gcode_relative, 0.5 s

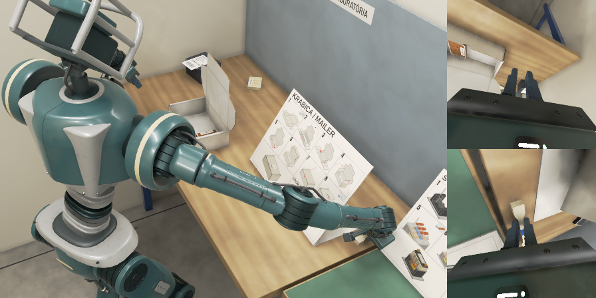R 440 -643 24, 47 17 -87, 33 88 35, 11. L 500 298 185, 48 -6 -88, 27 96 8, 18. Base. Camera -567 -778 1136, 64 41 -65, 55 -84 1

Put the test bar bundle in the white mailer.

T1 G91 G1 X4.8 Y0.1 Z-0.6 A-8.0 B4.2 C-3.7 S26.1
